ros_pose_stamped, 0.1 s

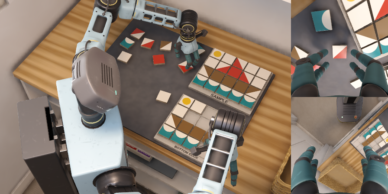R 372 -174 335, 0 0 -100, 0 100 0, 112, tips 19 -66 131, 19 66 131, -19 66 131, -19 -66 131. L 462 413 67, 0 0 -100, 27 -96 0, 53, tips 18 34 130, 19 -35 131, -19 -35 131, -19 35 131. Base. Camera 76 -668 1509, 10 54 -83, 97 -24 -4
right_pose: {position: {x: 0.3720, y: -0.1744, z: 0.3349}, orientation: {x: 0.000, y: -1.000, z: 0.000, w: 0.001}}
right_gripper: {position: 0.1117}
right_thumb: {thumb_x: 0.0186, thumb_y: -0.0658, thumb_z: 0.1312}
right_index: {index_x: 0.0186, index_y: 0.0657, index_z: 0.1312}
right_middle: {middle_x: -0.0186, middle_y: 0.0657, middle_z: 0.1312}
right_ring: {ring_x: -0.0186, ring_y: -0.0657, ring_z: 0.1312}
left_pose: {position: {x: 0.4624, y: 0.4130, z: 0.0667}, orientation: {x: -0.991, y: -0.137, z: 0.000, w: 0.001}}
left_gripper: {position: 0.0529}
left_thumb: {thumb_x: 0.0185, thumb_y: 0.0342, thumb_z: 0.1304}
left_index: {index_x: 0.0186, index_y: -0.0349, index_z: 0.1309}
left_middle: {middle_x: -0.0186, middle_y: -0.0348, middle_z: 0.1309}
left_ring: {ring_x: -0.0186, ring_y: 0.0348, ring_z: 0.1307}
base: {forward: 0.0000, left: 0.0000, turn_left: 0.000}

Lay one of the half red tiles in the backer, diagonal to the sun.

right_pose: {position: {x: 0.3717, y: -0.1746, z: 0.3350}, orientation: {x: 0.000, y: -1.000, z: 0.000, w: 0.001}}
left_pose: {position: {x: 0.4628, y: 0.4143, z: 0.0511}, orientation: {x: -0.991, y: -0.137, z: -0.001, w: 0.001}}
left_gripper: {position: 0.0526}
left_thumb: {thumb_x: 0.0185, thumb_y: 0.0337, thumb_z: 0.1304}
left_index: {index_x: 0.0186, index_y: -0.0345, index_z: 0.1309}
left_middle: {middle_x: -0.0186, middle_y: -0.0351, middle_z: 0.1309}
left_ring: {ring_x: -0.0186, ring_y: 0.0347, ring_z: 0.1308}
base: {forward: 0.0000, left: -0.0001, turn_left: 0.000}
